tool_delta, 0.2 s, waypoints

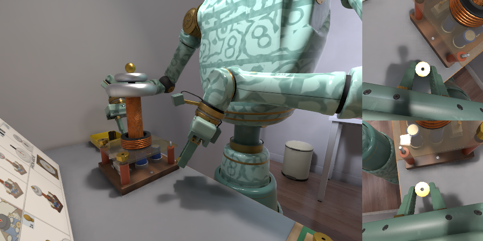R -210 194 622, 33 89 -33, -70 0 -71, 29. L 2 193 391, -47 88 4, 10 1 99, 29. Base. Camera 1046, 0 23 97, 100 2 0

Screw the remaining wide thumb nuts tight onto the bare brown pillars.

R530497471501501500492 L525512468500500500492 B500500500
